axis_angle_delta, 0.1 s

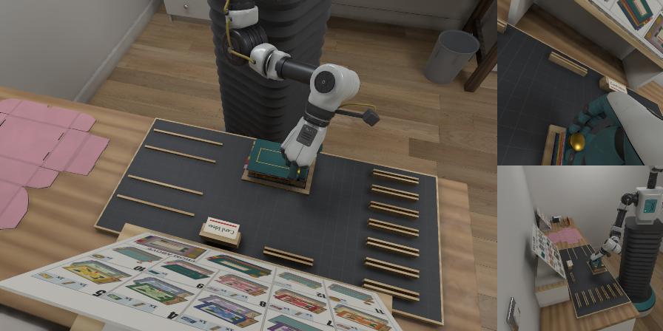R 426 -421 74, 0 0 -100, 13 -99 0, 20, tips 15 26 124, 25 59 125, 6 63 126, -10 42 56, -22 42 51. Base. Camera 601 -789 725, -37 38 -85, 75 66 -3

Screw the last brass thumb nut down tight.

position: -0.1 0.1 -0.1; rotation: 0.00 0.00 1.00 30.0; gripper: 3.4; thumb: 0.0 -0.7 0.0; index: 0.0 1.3 0.0; middle: 0.0 0.9 0.0; ring: 0.0 -0.1 0.2; little: 0.0 0.0 0.2
base: 0.0 0.0 0.0
